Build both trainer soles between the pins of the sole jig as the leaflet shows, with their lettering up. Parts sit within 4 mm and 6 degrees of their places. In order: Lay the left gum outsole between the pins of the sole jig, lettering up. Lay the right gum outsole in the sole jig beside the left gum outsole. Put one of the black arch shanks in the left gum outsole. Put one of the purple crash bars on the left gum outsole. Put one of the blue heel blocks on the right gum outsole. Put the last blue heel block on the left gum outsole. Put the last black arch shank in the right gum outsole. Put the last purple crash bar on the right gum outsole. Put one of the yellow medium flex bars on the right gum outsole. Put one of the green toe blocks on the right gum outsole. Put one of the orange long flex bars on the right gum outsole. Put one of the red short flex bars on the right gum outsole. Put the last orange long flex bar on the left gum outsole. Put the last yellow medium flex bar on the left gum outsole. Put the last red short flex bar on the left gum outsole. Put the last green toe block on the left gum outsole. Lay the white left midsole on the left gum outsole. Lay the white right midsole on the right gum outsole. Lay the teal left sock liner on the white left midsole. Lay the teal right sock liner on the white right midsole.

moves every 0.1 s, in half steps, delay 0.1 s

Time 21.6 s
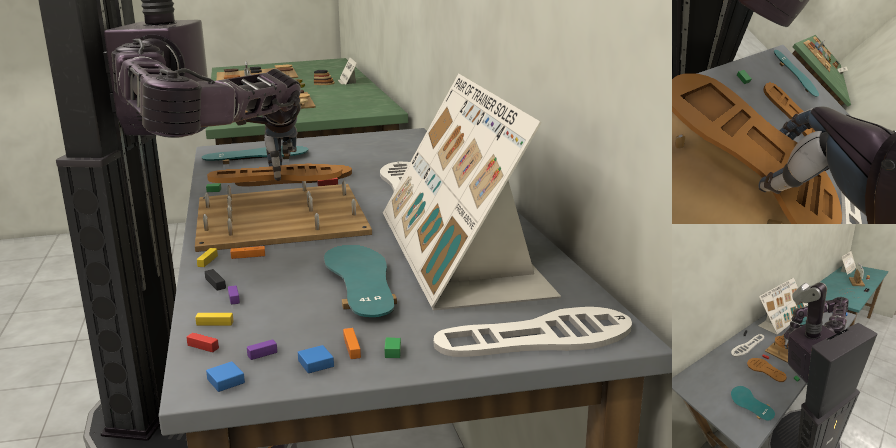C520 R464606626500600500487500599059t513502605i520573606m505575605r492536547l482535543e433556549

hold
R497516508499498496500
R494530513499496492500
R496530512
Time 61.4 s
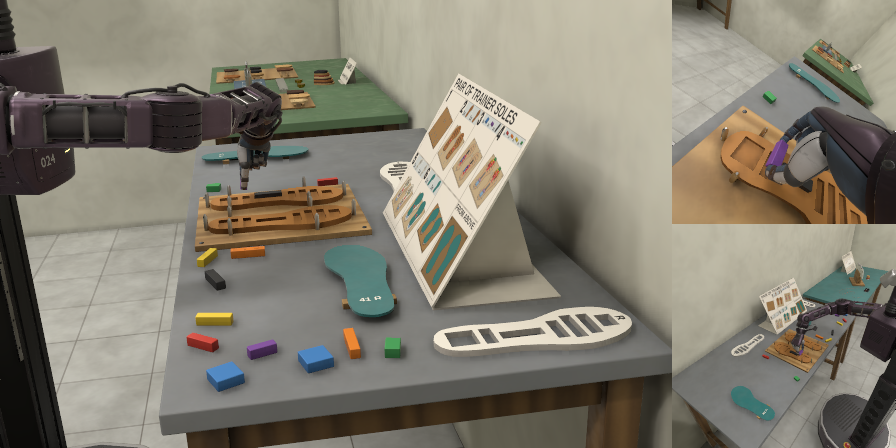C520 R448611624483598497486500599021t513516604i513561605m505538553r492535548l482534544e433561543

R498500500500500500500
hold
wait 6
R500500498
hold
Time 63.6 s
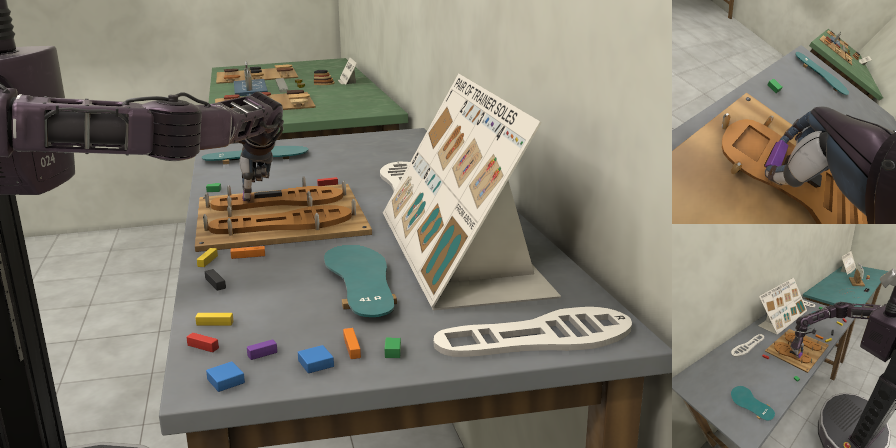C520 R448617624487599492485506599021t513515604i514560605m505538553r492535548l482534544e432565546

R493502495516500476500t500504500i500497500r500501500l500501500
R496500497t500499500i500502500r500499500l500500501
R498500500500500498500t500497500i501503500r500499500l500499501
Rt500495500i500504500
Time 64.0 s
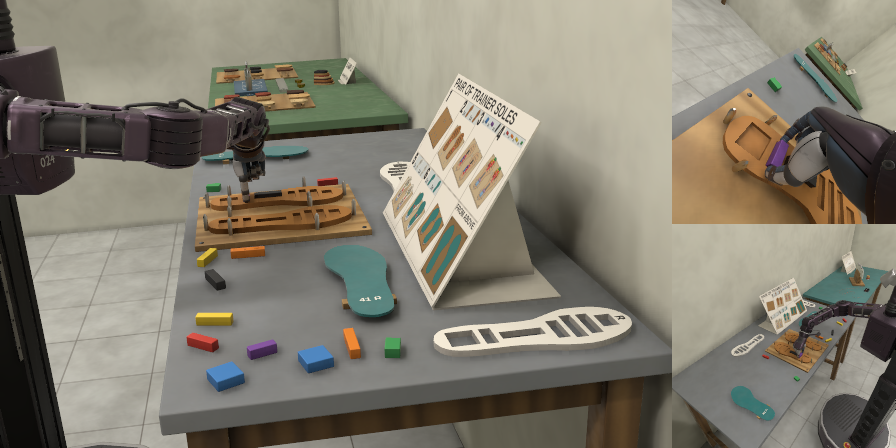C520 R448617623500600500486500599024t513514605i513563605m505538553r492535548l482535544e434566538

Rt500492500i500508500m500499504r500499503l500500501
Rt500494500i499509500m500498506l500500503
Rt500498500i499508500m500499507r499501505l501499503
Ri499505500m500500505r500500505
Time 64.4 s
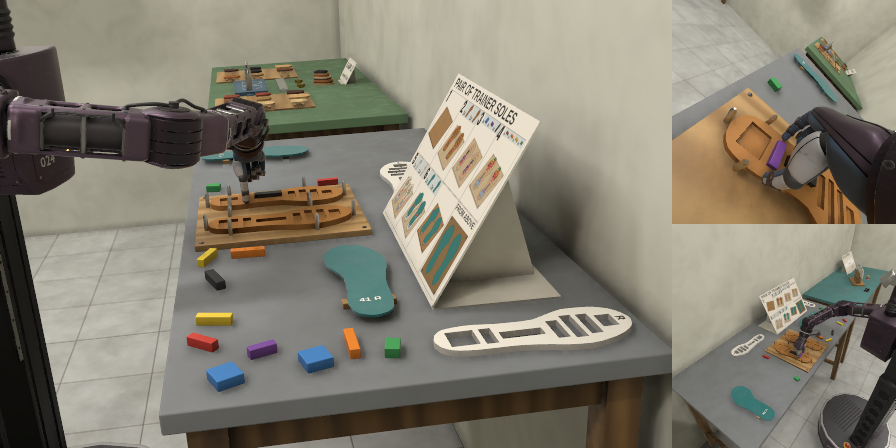C520 R448617623501600500486500599034t513507605i513571605m505536557r492534550l481534546e434566538

Ri500499500m500501503l500500501
Rm500501502l500500501
Ri500497500r500500501l500500501
Rl501499503
Rr500500501
hold
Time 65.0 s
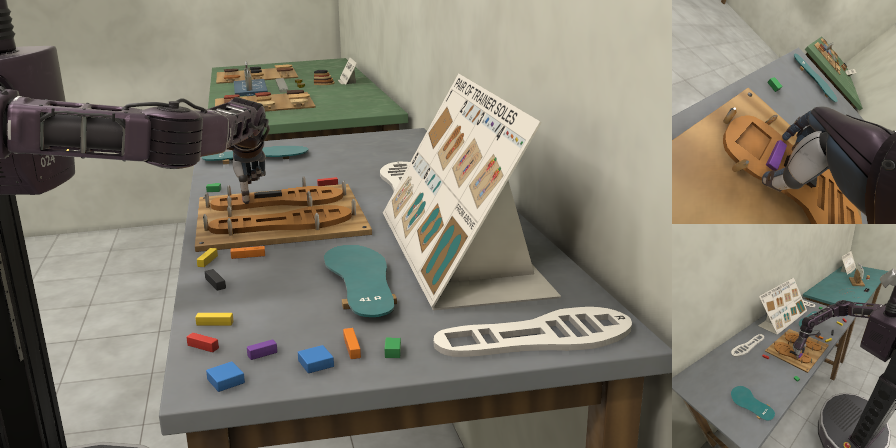C520 R448617623500600500486500599033t513508605i512571605m505537562r492534555l482533549e434566538

R498498502
R498492502
R498482500t500501500i500498500
R499462494i500499500
R501446482500504500500
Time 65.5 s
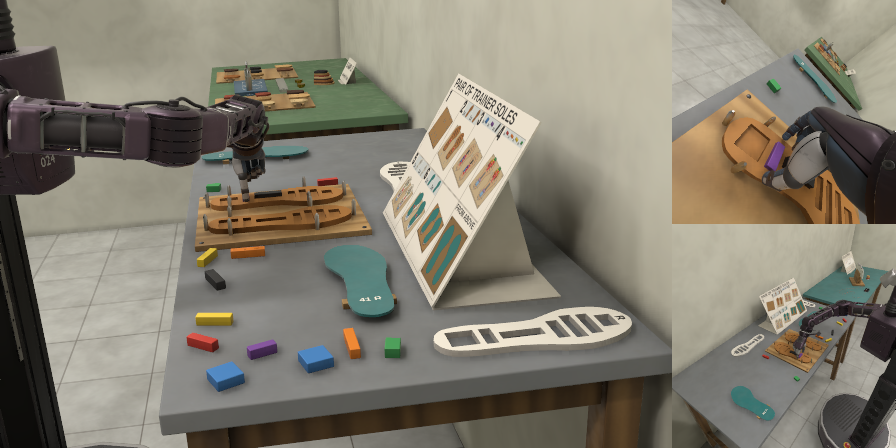C520 R448615623500600500486500599033t513508605i512570605m505537562r492534556l482532550e434565538

R504452444500512500500
R506466404500520500500
R507480382500524500500
R508488376500524500500
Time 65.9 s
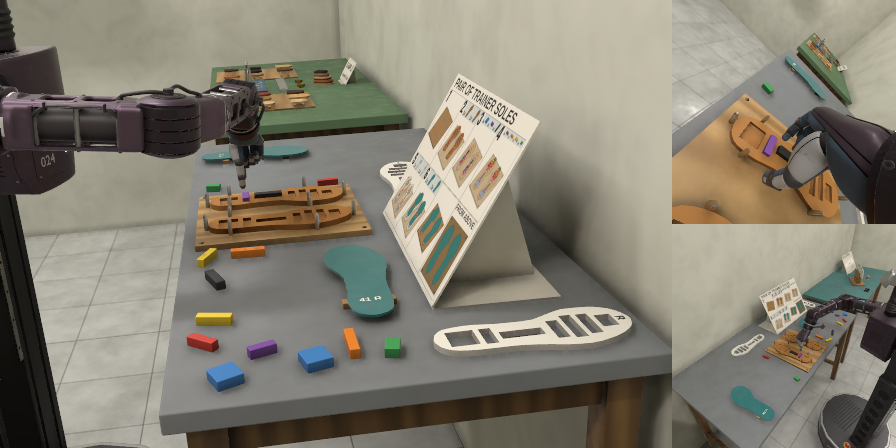C520 R449606612501600500494500600032t513509605i512569605m505537562r492534556l482532550e436559525

R508492376500524502500e477486379
R508494376500526502500e467486382
R508494378498526502500e458488387
R508494378498524502500e449490392
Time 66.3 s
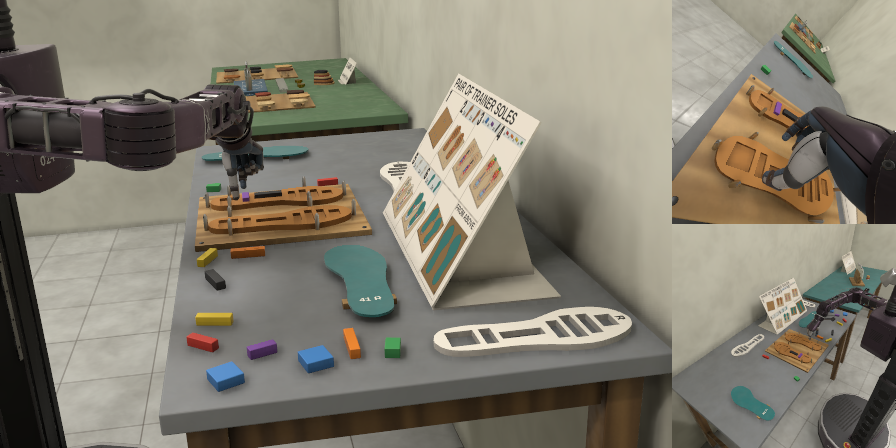C520 R450603586501600501513499599032t513509605i512569605m505537562r492534556l482532550e431556498

R508492378498524502500e440492396
R507492380498524500500e433492403
R508494378498526500500e428494413
R508494378500526502500e423496420
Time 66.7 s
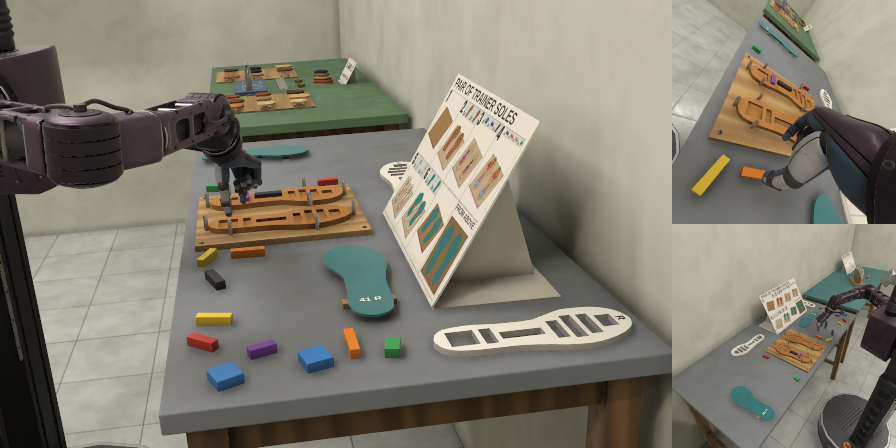C520 R452602559501600500530500595032t513509605i512569605m505537562r492534556l482532550e418554476

R507496380500524502500e423498432
R507502380498524500500e422498440
R509506380498524500500
R510504378500526500500
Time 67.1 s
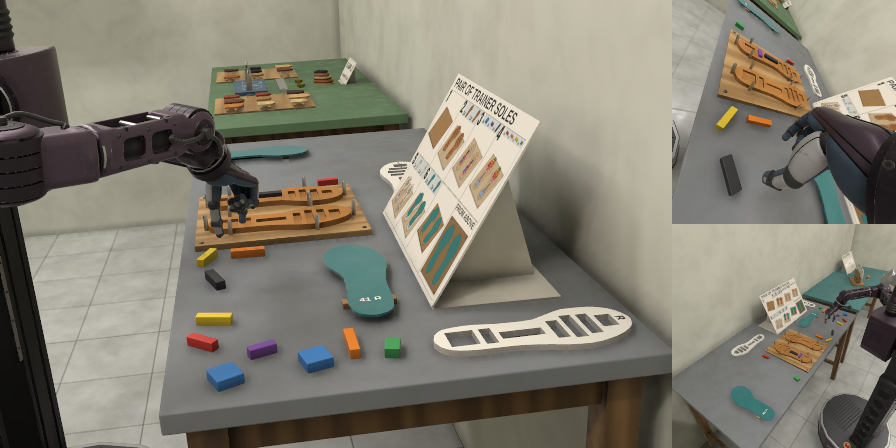C520 R454602532500600500548500588032t513509605i512569605m505537562r492534556l482532550e401554461

R507506380500526500500
R507508380498526502500
R509508382498524502500
R509506380498524500500e448494482
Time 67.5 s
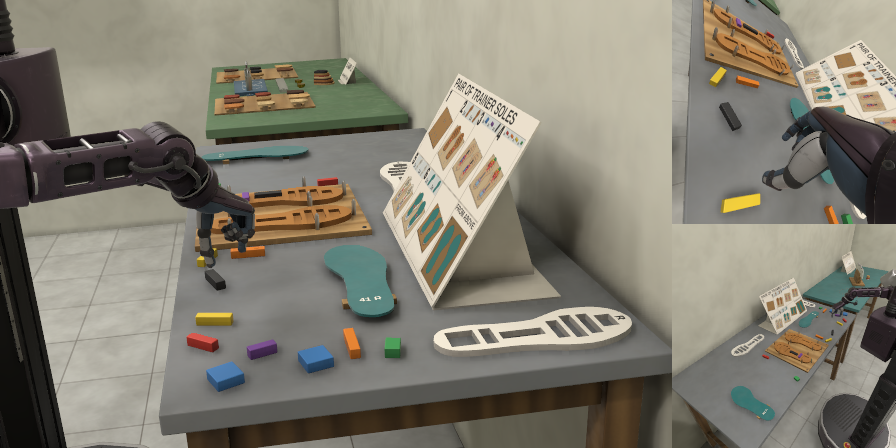C520 R455603506500600500564500577032t513509605i512569605m505537562r492534556l482532550e385555453

R509506380498524500500
R509506380498526500500
R507508382500526500500
R508508386500524500500
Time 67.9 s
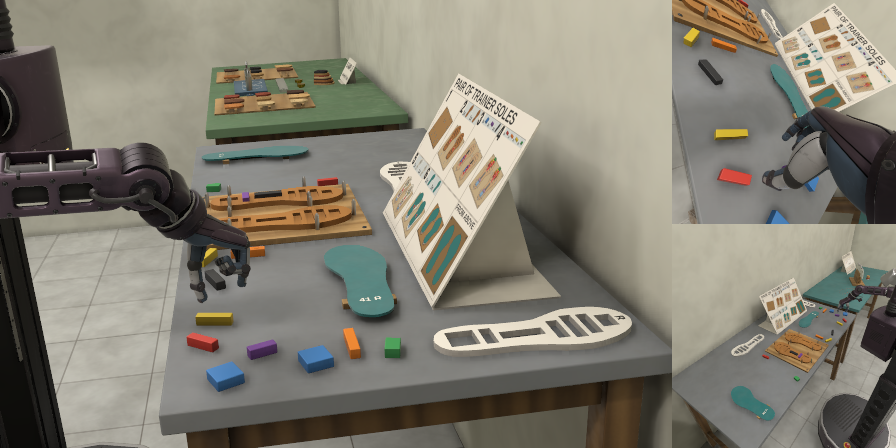C520 R457605479500600500577500564032t513509605i512569605m505537562r492534556l482532550e377555450

R507512412498518500500
R504516444498512500500
R502512474498506500500
R501502494
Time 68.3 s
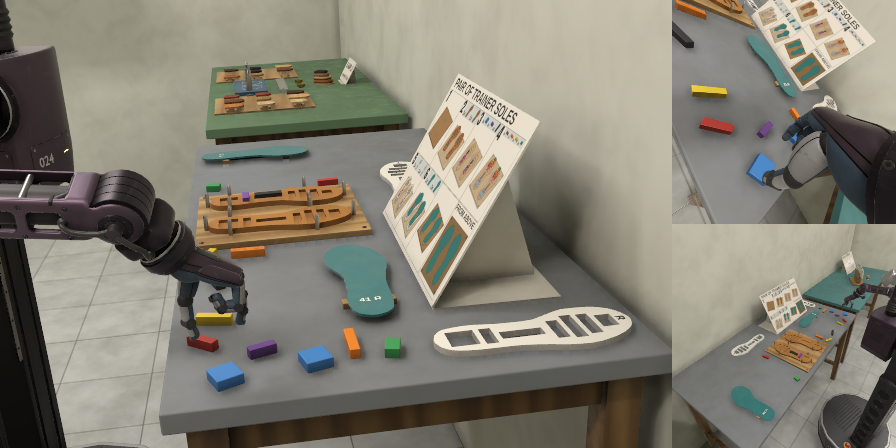C520 R459607460500600501585500553032t513509605i512569605m505537562r492534556l482532550e375556450

hold
hold
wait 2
R499498504
hold
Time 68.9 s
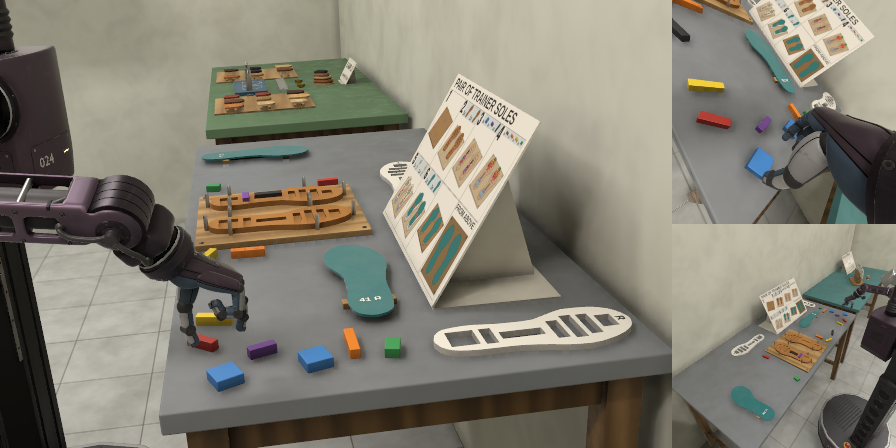C520 R459608459500600500585500552032t513509605i512569605m505537562r492534556l482532550e375556450

R499498504
hold
hold
R499514506
R499530510
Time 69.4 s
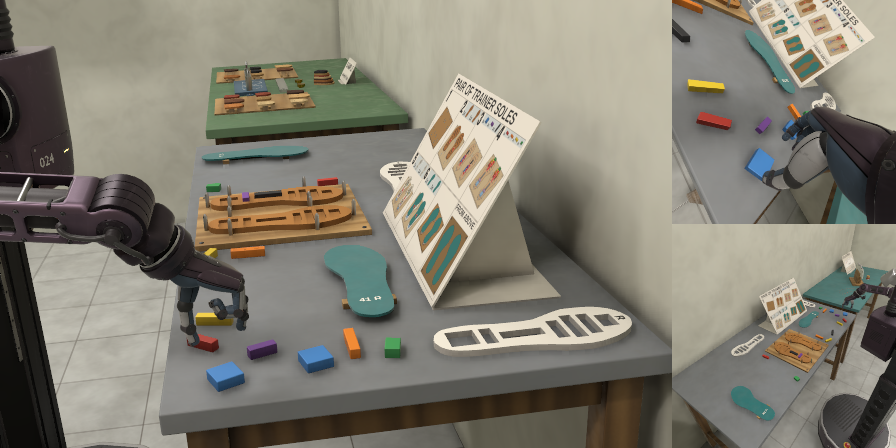C520 R459608459500600500585500552032t513509605i512569605m505537562r492534556l482532550e375556450

R500546512
R501554510
R499550506
R497534504e508502501
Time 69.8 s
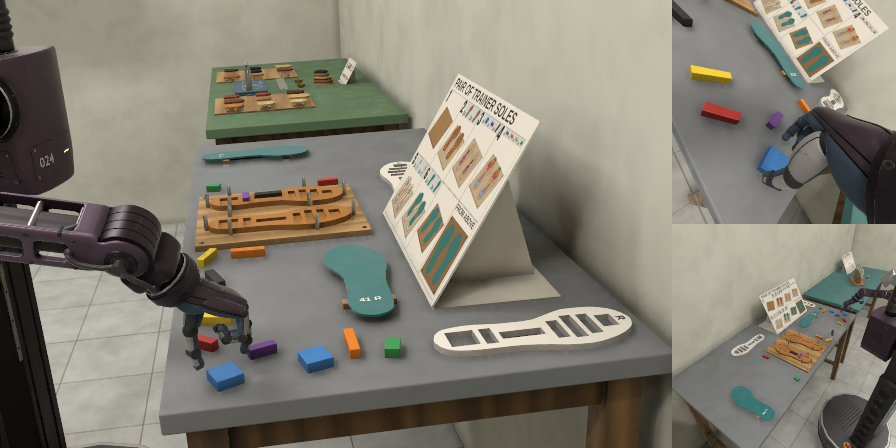C520 R459618461500600500585500552032t513509605i512569605m505537562r492534556l482532550e376559450

R498518502e506500501
hold
hold
Rt500504500i500495500
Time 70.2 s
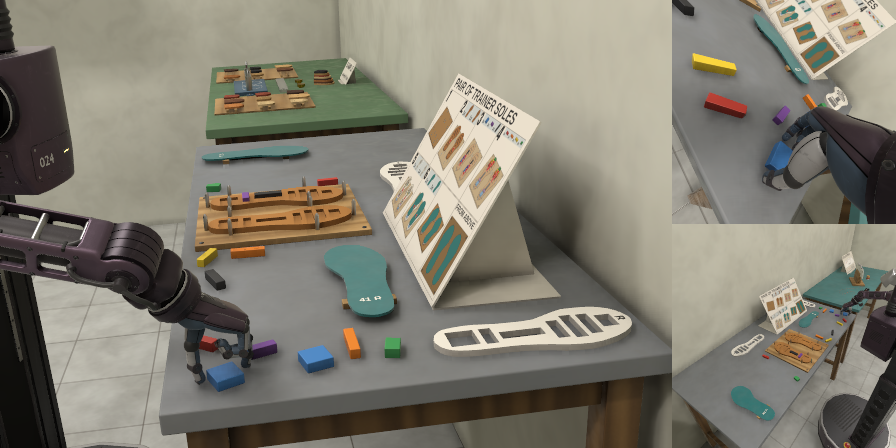C520 R459622461500600500585500552032t513509605i512569605m505537562r492534556l482532550e377560451

hold
Rt500504500i500495500
Rt500504500i500495500
Rt500504500i500495500
